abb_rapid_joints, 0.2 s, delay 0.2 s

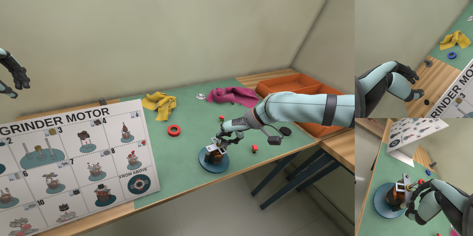R joints 96 85 -97 114 125 -40 -20, 477 -219 91, 0 0 -100, 43 90 0, 0, tips 15 28 90, 18 46 91, 6 37 54. L joints 126 96 -88 116 118 -94 82, 484 307 327, 0 0 -100, -99 -12 0, 23, tips 13 -22 104, 20 -57 105, 5 -57 106. Torso joints 201. Base. Camera 175 -9 506, 72 -8 -69, -10 -100 2
T_ROB_R: MoveAbsJ [95.9,84.7,-96.9,113.9,125.2,-39.9,-20.1], vmax, fine, tool0;
T_ROB_R: g_MoveTo 0.2;
T_ROB_R: Set_thumb [14.9,28.3,89.6];
T_ROB_R: Set_index [17.7,45.7,91.3];
T_ROB_R: Set_middle [5.6,36.6,53.6];
T_ROB_L: MoveAbsJ [126.2,96.5,-88.1,116.1,118.1,-93.5,82.2], vmax, fine, tool0;
T_ROB_L: g_MoveTo 22.7;
T_ROB_L: Set_thumb [12.8,-21.7,104.1];
T_ROB_L: Set_index [20.1,-57.0,105.1];
T_ROB_L: Set_middle [4.9,-57.0,105.6];
Set_torso [201.1];
Set_base [0.0,0.0,0.0];

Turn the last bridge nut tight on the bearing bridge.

T_ROB_R: MoveAbsJ [102.4,85.9,-104.4,126.7,73.0,-42.3,61.3], vmax, fine, tool0;
T_ROB_R: g_MoveTo 0.0;
T_ROB_R: Set_thumb [15.7,35.2,86.9];
T_ROB_R: Set_index [17.5,38.7,87.4];
T_ROB_R: Set_middle [5.6,37.4,52.6];
T_ROB_L: MoveAbsJ [126.2,96.4,-88.1,116.0,118.1,-93.6,82.3], vmax, fine, tool0;
T_ROB_L: g_MoveTo 22.6;
T_ROB_L: Set_index [20.0,-56.9,105.0];
T_ROB_L: Set_middle [4.9,-57.1,105.5];
Set_base [0.1,-0.1,0.0];
